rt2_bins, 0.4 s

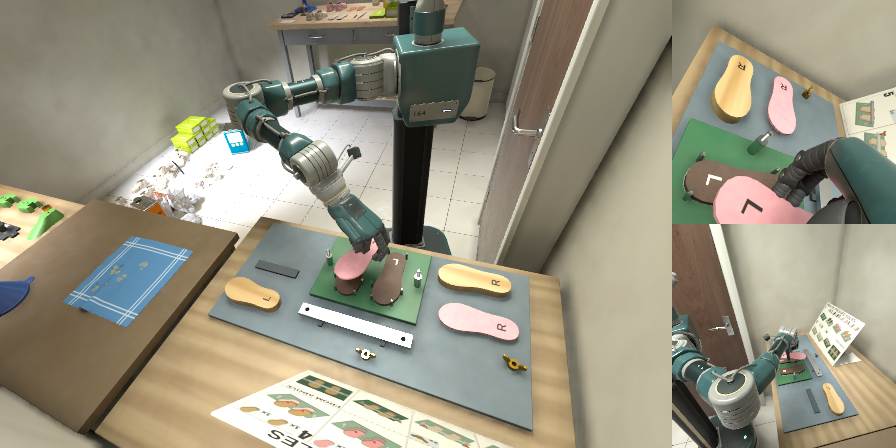R 517 -197 115, 0 0 -100, 63 78 0, 42, tips 15 16 124, 23 73 125, 6 74 125, -10 43 56, -22 42 51. Base. Camera 976 -195 647, -71 -10 -70, -2 99 -12

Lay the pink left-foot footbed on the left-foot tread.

0 133 167 93 128 129 184 184 128 128 128 128 128 128 128 128 128 128 128 128 128 128 128 128 128 128
